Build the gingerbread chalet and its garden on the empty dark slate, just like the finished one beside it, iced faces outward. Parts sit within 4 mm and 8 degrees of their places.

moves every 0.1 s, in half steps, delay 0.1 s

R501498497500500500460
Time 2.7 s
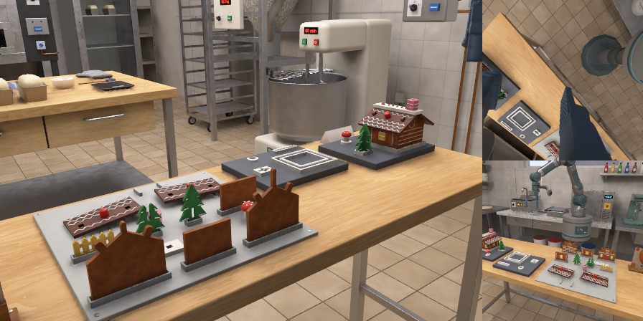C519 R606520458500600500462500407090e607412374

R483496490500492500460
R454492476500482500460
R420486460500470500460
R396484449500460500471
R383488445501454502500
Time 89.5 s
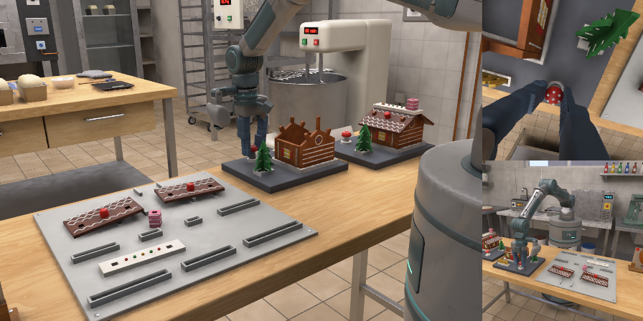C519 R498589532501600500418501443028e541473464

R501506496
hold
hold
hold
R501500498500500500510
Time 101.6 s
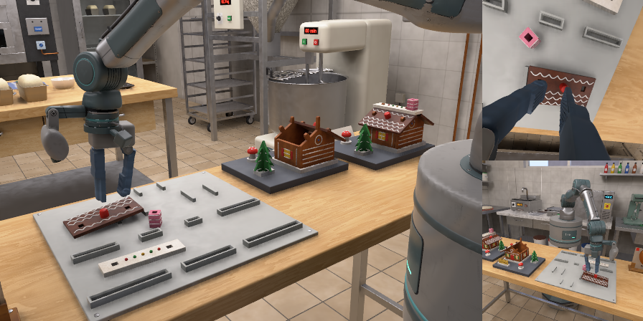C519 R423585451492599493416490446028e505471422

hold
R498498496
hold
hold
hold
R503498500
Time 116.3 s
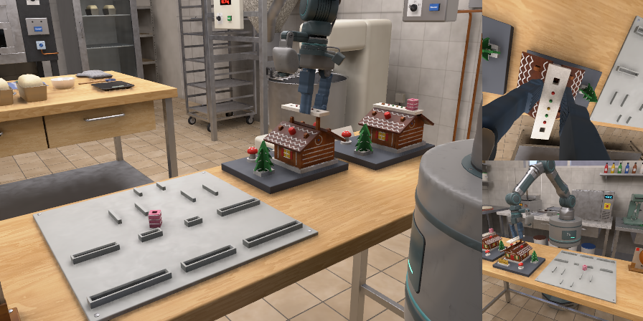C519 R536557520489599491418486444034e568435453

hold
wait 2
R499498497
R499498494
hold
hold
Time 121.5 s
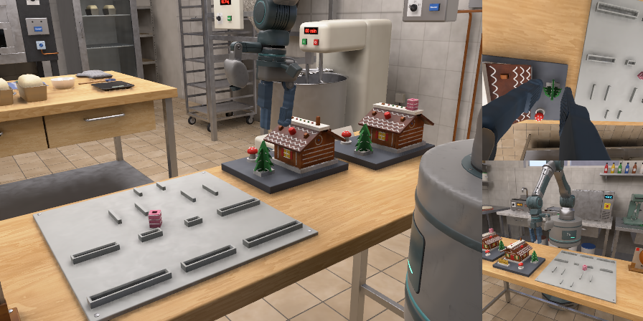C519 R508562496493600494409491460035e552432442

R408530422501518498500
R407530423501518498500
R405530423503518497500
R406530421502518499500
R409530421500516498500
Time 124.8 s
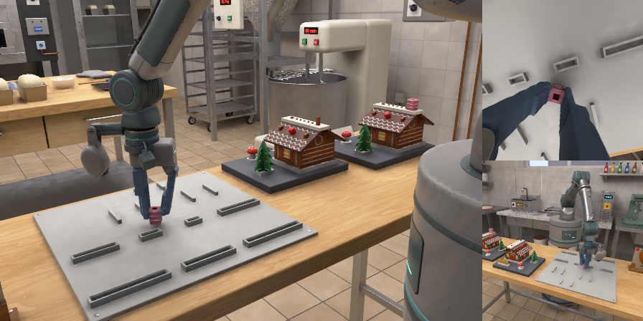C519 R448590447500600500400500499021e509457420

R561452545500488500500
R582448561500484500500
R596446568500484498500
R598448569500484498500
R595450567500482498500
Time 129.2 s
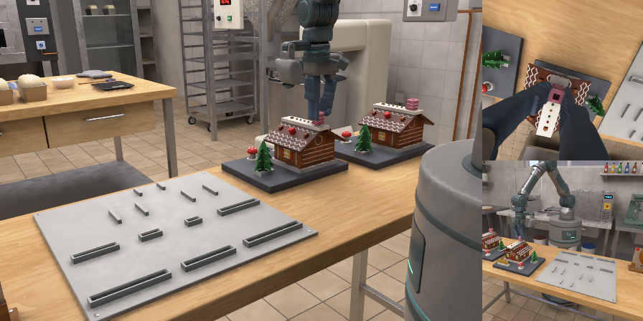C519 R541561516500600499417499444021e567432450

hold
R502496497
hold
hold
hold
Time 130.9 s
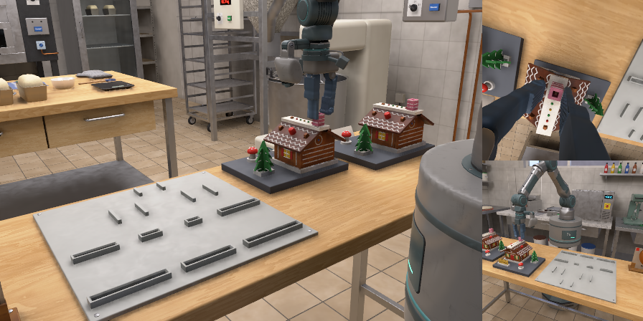C519 R541559516500600499417499444031e567431449

R511454474
R520458458
R524462451500500500539
R522472454
R517484465
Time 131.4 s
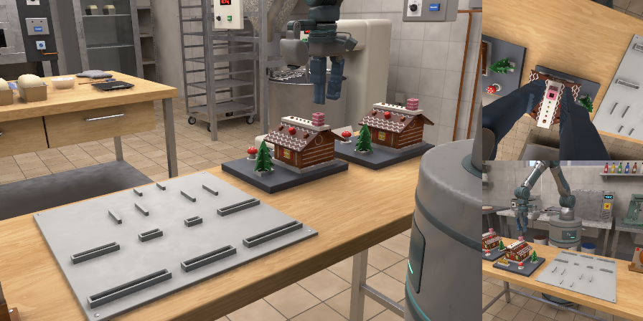C519 R544548509500600499417499443031e570423440

R508492481
hold
hold
hold
hold
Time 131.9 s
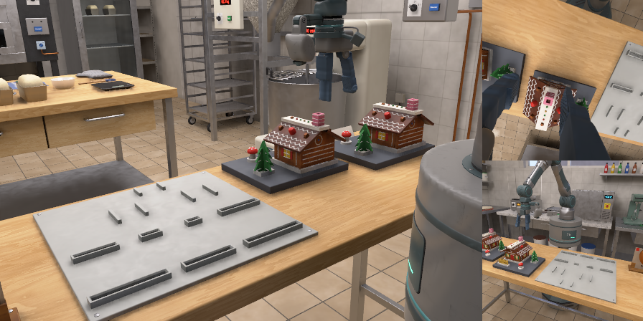C519 R546546505500600499417499444070e572420437

hold
hold
hold
hold
hold
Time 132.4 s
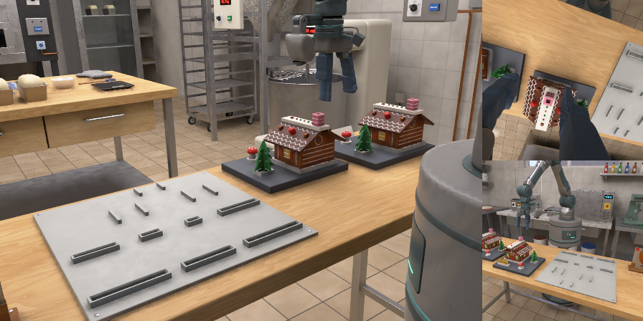C519 R546546505500600499417499444070e572420437

hold
hold
hold
hold
hold
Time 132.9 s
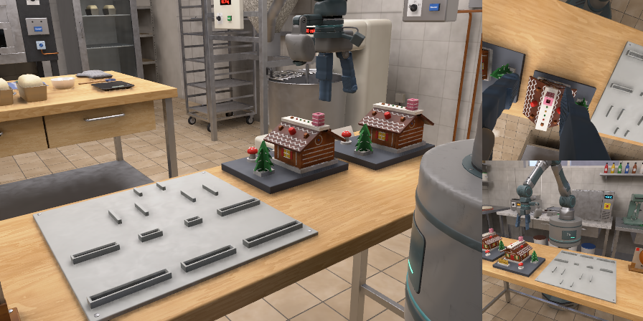C519 R546546505500600499417499444070e572420437

done
